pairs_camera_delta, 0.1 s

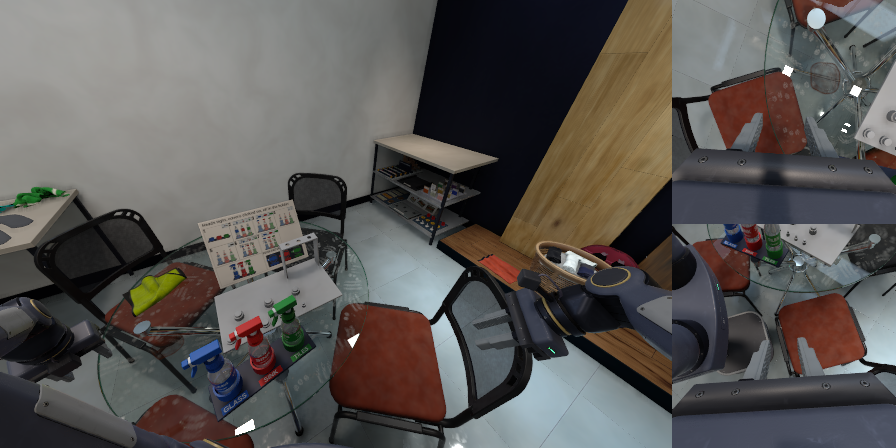R 304 229 467, -55 55 63, 34 -54 77, 35. L -567 319 512, -19 70 69, 66 -43 62, 55. Base. Camera 760, 0 -82 -57

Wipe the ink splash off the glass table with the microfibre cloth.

done
